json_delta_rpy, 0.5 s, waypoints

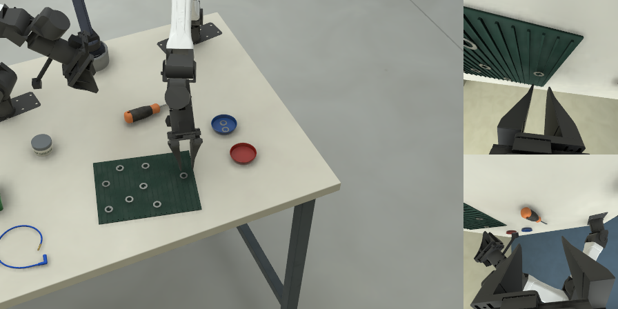R 207 -85 121, 33 72 -61, -93 35 -8, 75. L 530 3 39, 64 -27 -72, 38 92 0, 26. Camera 1582 -594 1398, -55 39 -74, 55 83 2

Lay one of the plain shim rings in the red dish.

{"left": {"position": {"x": -3.1, "y": -7.8, "z": -17.9}, "rotation": {"roll": -0.1, "pitch": -0.2, "yaw": 0.0}, "grip": 0.36}}
